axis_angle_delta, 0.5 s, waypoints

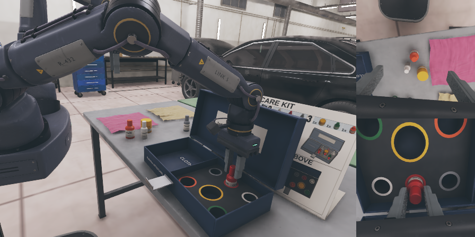R 609 -354 75, 0 0 -100, -15 99 0, 28. L 355 136 311, 0 0 -100, 0 100 0, 110. Base. Camera 247 -770 403, 38 87 -32, 92 -39 4

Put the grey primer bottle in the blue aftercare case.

right position: 0.0 -0.1 1.2; gripper: 3.2
left position: 1.6 0.1 -1.0; rotation: -0.28 -0.72 -0.64 3.2; gripper: 7.0
